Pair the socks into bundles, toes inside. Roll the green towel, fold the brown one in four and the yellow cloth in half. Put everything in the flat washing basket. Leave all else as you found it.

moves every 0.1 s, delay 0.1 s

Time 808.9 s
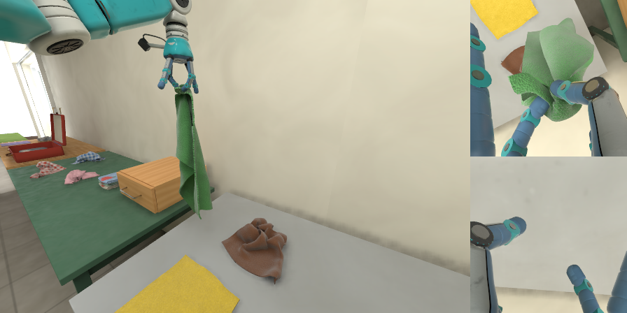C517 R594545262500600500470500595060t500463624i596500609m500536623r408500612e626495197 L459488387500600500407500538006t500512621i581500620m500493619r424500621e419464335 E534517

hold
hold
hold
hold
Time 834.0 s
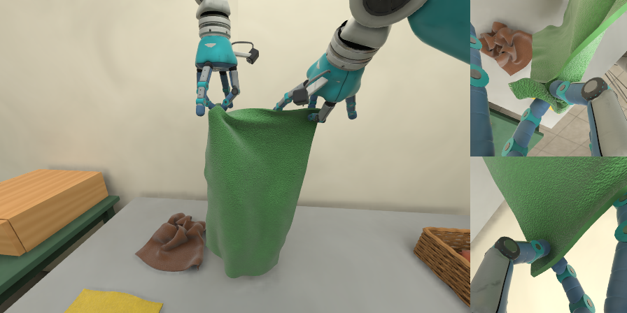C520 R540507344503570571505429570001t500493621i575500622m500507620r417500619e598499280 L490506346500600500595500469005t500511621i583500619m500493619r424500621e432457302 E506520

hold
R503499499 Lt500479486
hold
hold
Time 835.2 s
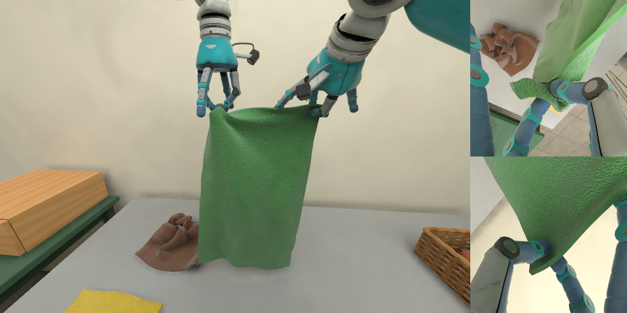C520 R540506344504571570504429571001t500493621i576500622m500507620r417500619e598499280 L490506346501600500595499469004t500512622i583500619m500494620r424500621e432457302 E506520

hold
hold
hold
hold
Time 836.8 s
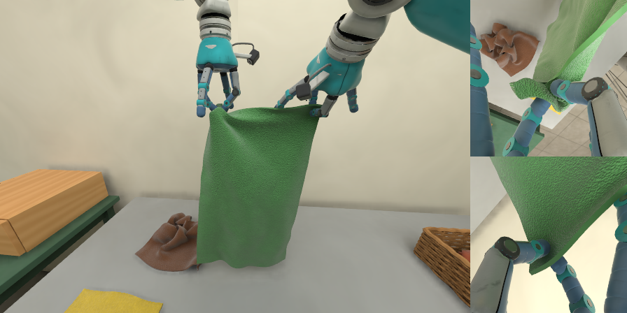C520 R540506344504571570504429571001t500493621i576500622m500507620r417500619e598499280 L490506346501600500595499469004t500512622i583500619m500494620r424500621e432457302 E506520

E492548
E487581
E483603
E482606
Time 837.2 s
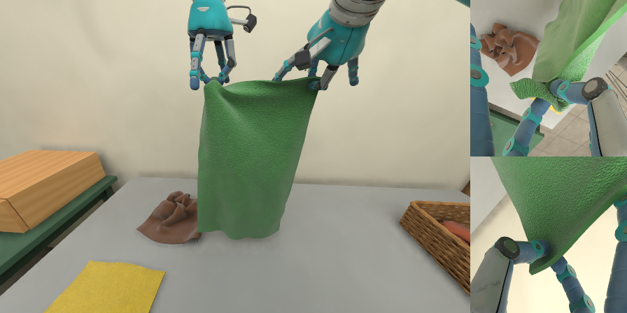C533 R536502347501571571501429571001t500493621i576500622m500507620r417500619e596494285 L486502346501600500596499472004t500512622i583500619m500494620r424500621e429453301 E504533

E485589
E490557
hold
hold
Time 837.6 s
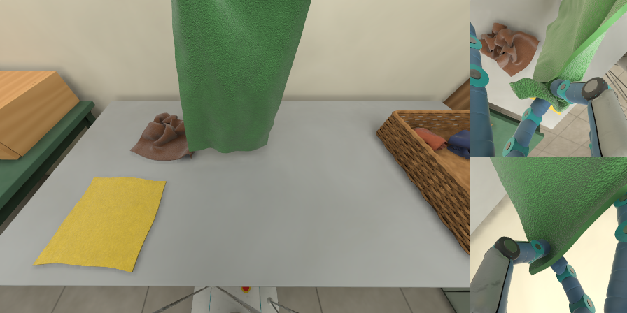C552 R529495352497571570497429571001t500493621i576500622m500507620r417500619e593488294 L479495349501600500598499478004t500512622i583500619m500494620r424500621e425446300 E500552

hold
hold
hold
hold
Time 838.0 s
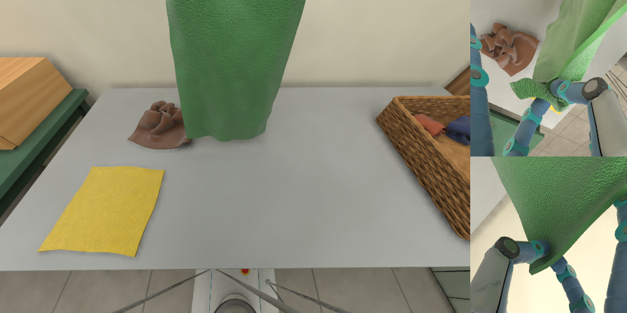C555 R528494353496571570496429571001t500493621i576500622m500507620r417500619e592487295 L478494349501600500598499479004t500512622i583500619m500494620r424500621e425445300 E500554

hold
hold
R502501520501501500500 L497500518506500501500
R501503540502501500500 L498502538512500502500e518501500
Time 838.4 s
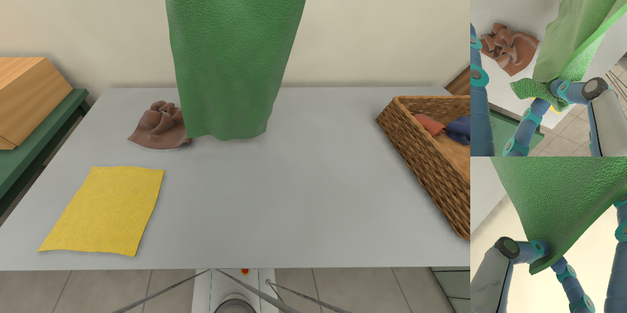C555 R528494354496571571496429571001t500493621i576500622m500507620r417500619e592487295 L478494350501600501598499479004t500512622i583500619m500494620r424500621e425445300 E500554

R502505546503501500500 L498505544515500502500
R502506543503501500500 L498505541516500502500
R501506537503500500500 L498506536516501502500
R501507531504500500500 L498506531515501502500
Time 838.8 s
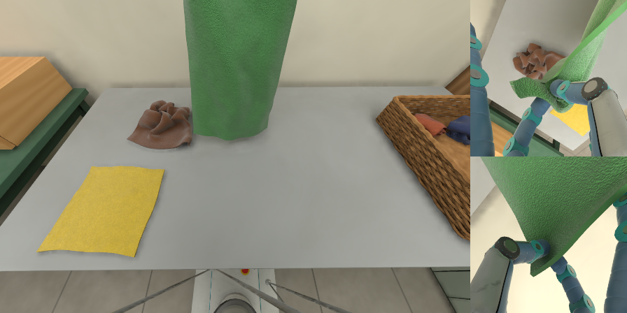C555 R527496373496569572497427569001t500493621i575500622m500507620r417500619e587485297 L478497369499597522598505479004t500512621i583500619m500494620r424500621e432447300 E500554

R501509526 L498508526515500501500
R501509522503501500500 L498509521516500501500
R501510515503501500500 L498509515516500501500
R501510508503500499500 L498510508515500501500
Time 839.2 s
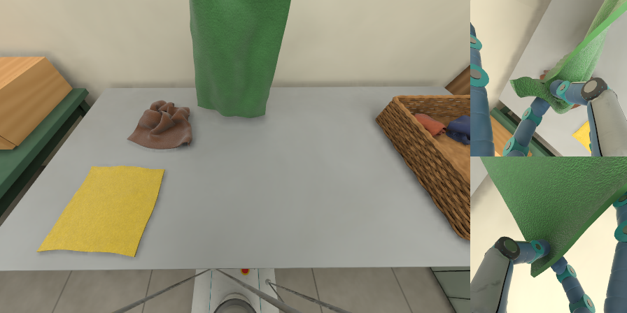C555 R527500384497566575497425566001t500493621i575500622m500507620r417500619e582485298 L479501380499590543598511481004t500511621i583500619m500494620r424500621e434450301 E500554

R501511502 L498511501510500501500e490500501
R501513497502500500500 L499512497
R502515494 L498513495
R502517492e507510495 L498516493
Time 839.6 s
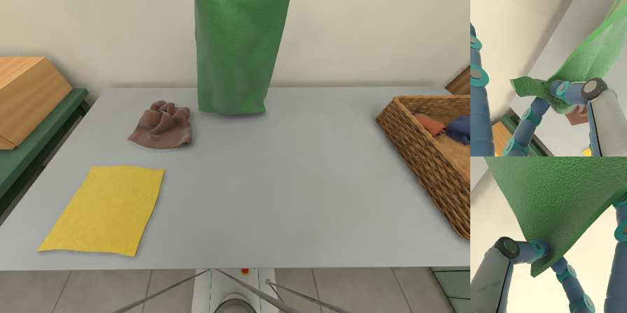C555 R527506384497564576497424564001t500493621i575500622m500507620r417500619e582487298 L479506381498585553597513482004t500511621i583500619m500494620r424500621e430451301 E500554

R501517490e507510495 L498517491
R501518488e508513493 L498517490
R502519487 L498518489
R502519486 L499518489
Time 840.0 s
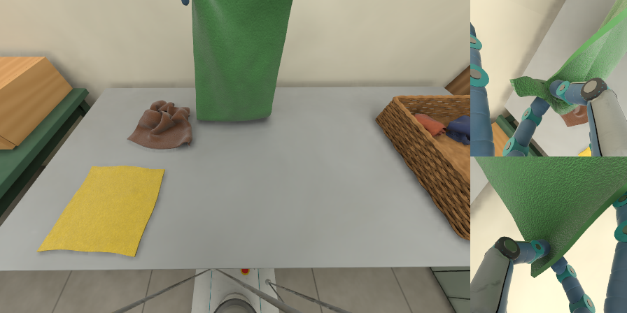C555 R527515380496564576497423564001t500493621i575500622m500507620r417500619e585493295 L479515377498585553597513482004t500511621i583500619m500494620r424500621e427454301 E500554

R502519486499500500500 L499518488499500500500
R502519485 L498518487498500500500
R501519483499501500500 L498518485497499501500
R501519482499501500500 L498518484497499501500
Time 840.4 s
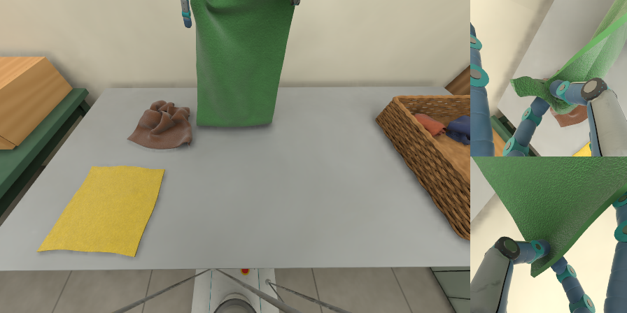C555 R527522375496565576497424565001t500493621i575500622m500507620r417500619e587497292 L479522373499586551597513482004t500511621i583500619m500494620r424500621e425457301 E500554

R502519480498500500500 L499519482498500500500
R502519479 L499519480498500500500e495504500
R501520478499500500500 L499519478497500501500
R502521476498500500500 L499519478497500501500
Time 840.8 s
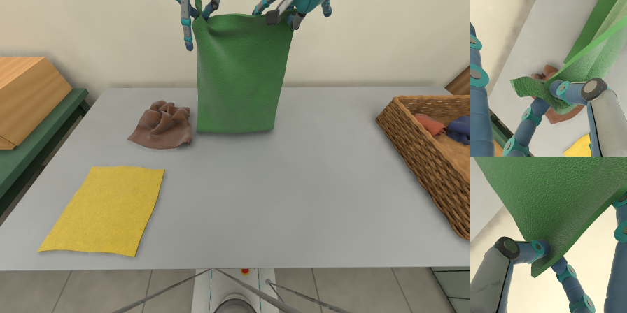C555 R528532366497567574497426567001t500493621i575500622m500507620r417500619e590505287 L480532364498588548597512481004t500511621i583500619m500494620r424500621e423460301 E500554

R502520475e509512489 L499520477497499500500
R502520475499500500500 L499520475497499500500
R502520474499500500500 L499520474
R501520473498501500500 L499520474498500500500
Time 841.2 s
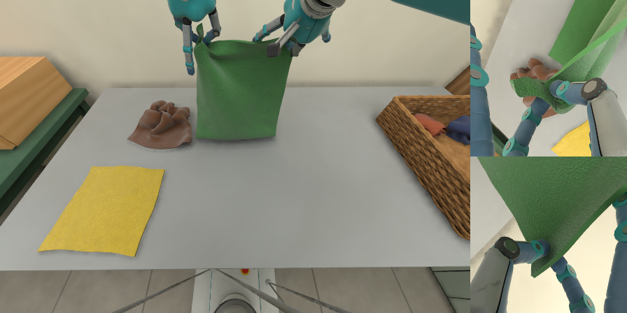C555 R528540356496569572496428569001t500493621i575500622m500507620r417500619e594510282 L480541354498590545598511481004t500511621i583500619m500494620r424500621e421464301 E500554

R501520473 L499520474497500500500
R501520473499500500500 L498520474497500501500
R502520473498500500500 L499520473497500501500e495517498
R502520472498500500500 L500520473497500500500e491526496
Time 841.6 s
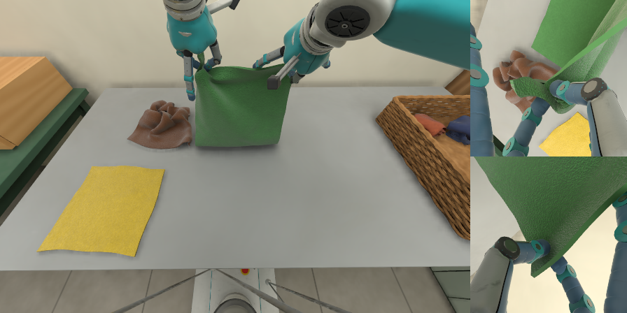C555 R529548346497571570497429571001t500493621i575500622m500507620r417500619e595515278 L480548345498591541597511480004t500511621i583500619m500494620r424500621e420467301 E500554

R501520473 L499520474497499500500e490532494
R501520473499500500500 L499520474e490535492
R502520474498500500500 L500519474498500501500e491536490
R502519474 L500519475497500500500e492536488
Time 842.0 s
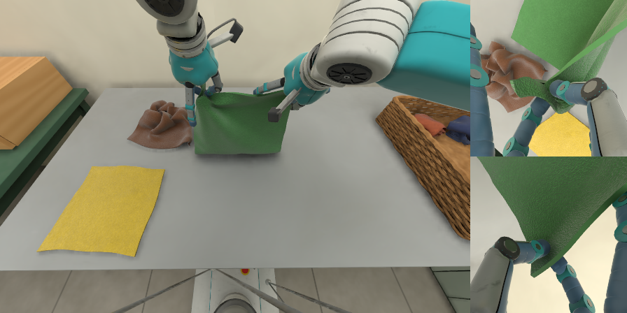C555 R529557336497573569496431573001t500493621i575500622m500507620r417500619e598520272 L481557334499592538598509480004t500511621i583500619m500494620r424500621e416480299 E500554

R501518475499500500500 L499518476497500500500e493532488
R501518476498500500500 L499518477497500501500e495529488
R501518477498500500500 L499518478497500501500e497529487
R501518477498501500500 L500517478497500500500e497528486
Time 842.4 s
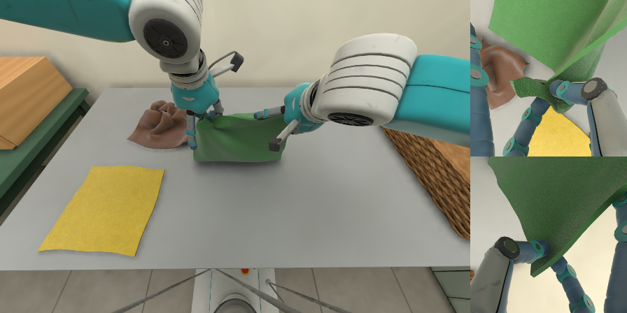C555 R530565326497575567496433574001t500493621i575500622m500507620r417500619e599524266 L481565324499594534598509480004t500511621i583500619m500494620r424500621e414494294 E500554

R501518477498501501500 L499517479497500500500e497527485
R501517478498500501500 L499517479497500500500e498526484
R501517478498500500500m500474479 L500517479497500501500e499526483
R501517477498500500500 L500517479497500501500e500526482
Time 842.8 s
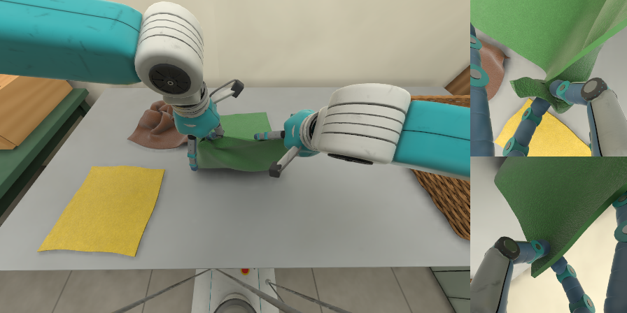C555 R530574316497577564496436577001t500493621i575500622m500507620r417500619e600528259 L482574315499596529598507479004t500511621i583500619m500494620r424500621e413508286 E500554

R501517478498500500500 L499517479497500500500e499525481
R501517478498500500500 L499516479497500500500e499524480
R501516478498500500500 L499516479497500501500e501523479
R501517478498500500500 L500517480497500501500e501522479
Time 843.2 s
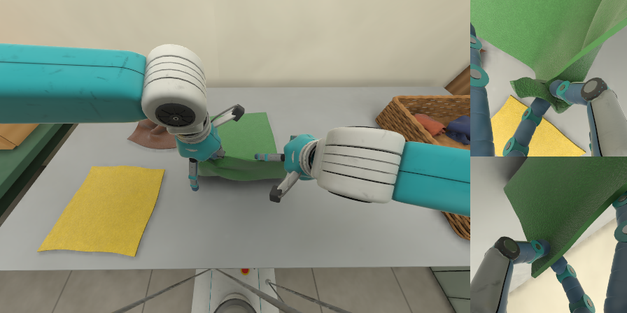C555 R530581308498579562496438579001t500493621i575500622m500507620r417500619e601531254 L482581307499597525598506479004t500511621i583500619m500494620r424500621e413516280 E500554

R501516479498500500500 L500516480497500500500e501522478
R501516478498500501500 L499516480497500500500e501521477
R501516478498500501500 L499516480497500500500e502519476
R501517479498500500500 L499516480497500501500e503519476
